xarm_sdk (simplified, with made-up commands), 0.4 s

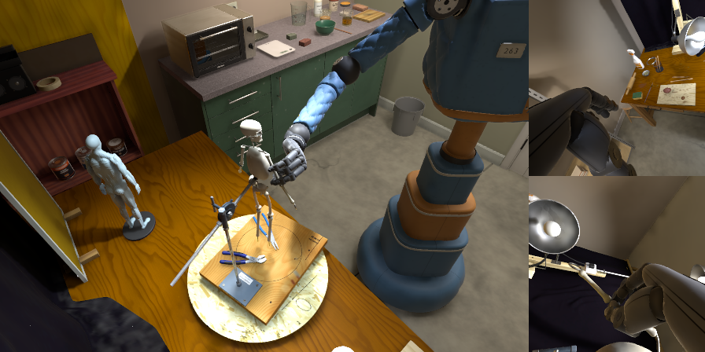R 496 -711 1229, 74 -67 -7, 61 62 49, 0, tips 25 45 121, 24 55 121, 6 34 88, -13 55 117. L 432 -7 1433, 0 0 -100, -100 0 0, 96, tips 17 13 122, 29 -106 123, 6 -107 125, -18 -107 121. Camera 1081 -654 1812, -71 -10 -70, -8 99 -6
right.set_servo_cartesian([495.8, -710.9, 1229.4, 98.3, 60.0, 55.0])
right.set_gripper_position(0)
right.move_thumb(24.8, 44.6, 121.0)
right.move_index(24.3, 55.4, 121.4)
right.move_middle(5.6, 33.6, 88.2)
right.move_ring(-13.3, 54.8, 117.1)
left.set_servo_cartesian([432.0, -7.3, 1432.5, 179.9, 0.1, -90.0])
left.set_gripper_position(850)
left.move_thumb(16.8, 12.6, 122.0)
left.move_index(29.1, -106.0, 123.5)
left.move_middle(5.6, -106.9, 124.6)
left.move_ring(-18.0, -107.0, 121.0)

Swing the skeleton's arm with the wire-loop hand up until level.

right.set_servo_cartesian([493.4, -706.1, 1225.3, 116.0, 56.1, 78.5])
right.move_thumb(27.7, 62.8, 111.9)
right.move_index(23.4, 45.8, 117.0)
right.move_middle(5.6, 34.5, 91.3)
right.move_ring(-13.2, 46.5, 113.2)
left.set_servo_cartesian([431.9, -7.2, 1432.6, 179.8, 0.1, -90.0])
